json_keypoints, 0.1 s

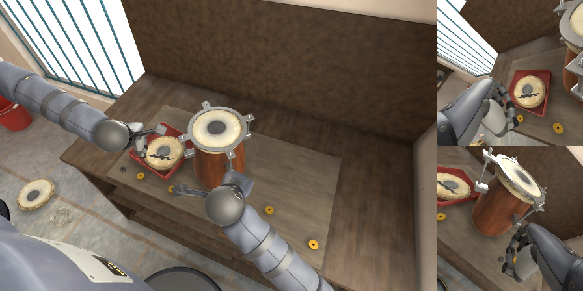R 401 -94 169, 0 0 -100, 99 16 0, 8, tips 17 30 107, 18 62 108, 6 44 67, -10 41 60, -21 41 54. L 427 207 199, 0 0 -100, -81 -58 0, 7, tips 17 -30 107, 18 -62 108, 6 -44 67, -10 -42 59, -22 -41 53. Base. Camera 143 -209 789, 53 29 -80, 43 -90 -4
{"right": {"points": [400.9, -94.4, 288.9, 387.2, -96.5, 168.9, 415.0, -91.9, 168.9], "thumb": [17.3, 29.7, 106.8], "index": [17.7, 62.2, 108.3], "middle": [6.2, 43.7, 67.1], "ring": [-9.6, 40.8, 60.0], "little": [-21.3, 40.6, 53.8]}, "left": {"points": [426.9, 206.8, 319.0, 416.3, 199.0, 199.0, 438.4, 214.9, 199.0], "thumb": [17.5, -30.5, 106.8], "index": [18.1, -61.6, 108.1], "middle": [6.4, -43.6, 66.8], "ring": [-9.9, -41.7, 58.7], "little": [-21.6, -40.8, 53.2]}, "base": [0.0, 0.0, 0.000]}

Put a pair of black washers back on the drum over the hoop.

{"right": {"points": [405.1, -92.9, 336.7, 392.6, -95.8, 216.7, 417.6, -90.6, 216.7], "thumb": [17.0, 30.7, 105.9], "index": [18.1, 59.1, 107.1], "middle": [6.2, 43.8, 67.8], "ring": [-9.8, 40.5, 59.6], "little": [-20.9, 40.0, 54.2]}, "left": {"points": [466.3, 187.8, 362.7, 456.3, 182.5, 242.7, 477.4, 193.4, 242.8], "thumb": [17.3, -31.8, 105.1], "index": [18.0, -58.3, 106.6], "middle": [6.4, -43.6, 66.7], "ring": [-9.9, -41.8, 58.3], "little": [-20.8, -40.1, 53.8]}}
